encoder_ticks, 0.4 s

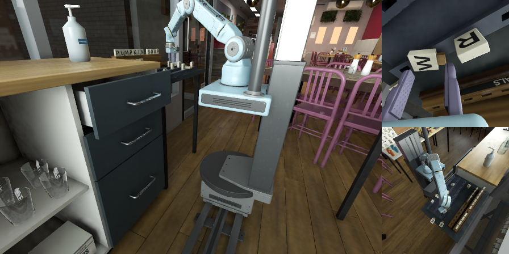R joints 21 51 -12 72 -6 68 -41, 627 -284 864, 3 1 -100, 22 98 2, 46. Torso joints 453. Base. Camera -127 988 982, 37 -83 -42, -91 -42 3
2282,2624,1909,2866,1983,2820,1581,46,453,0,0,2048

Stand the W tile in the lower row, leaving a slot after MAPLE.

2435,2604,2093,2896,1957,2783,1145,37,453,0,0,2048
